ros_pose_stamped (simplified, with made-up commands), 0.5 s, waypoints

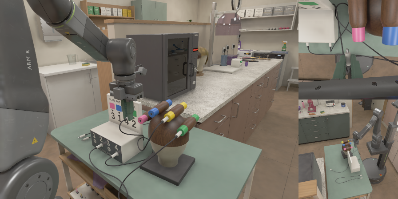R 429 100 1053, 2 1 -100, 13 -99 -1, 10. Base. Camera 37 -359 1327, 70 63 -34, 67 -75 -3
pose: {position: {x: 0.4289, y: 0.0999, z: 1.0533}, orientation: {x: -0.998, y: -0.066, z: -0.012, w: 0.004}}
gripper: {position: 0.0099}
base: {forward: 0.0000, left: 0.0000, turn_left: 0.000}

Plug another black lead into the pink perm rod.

pose: {position: {x: 0.4329, y: 0.0717, z: 1.0340}, orientation: {x: -0.998, y: -0.066, z: -0.010, w: 0.001}}
gripper: {position: 0.0000}
base: {forward: 0.0002, left: 0.0000, turn_left: 0.000}
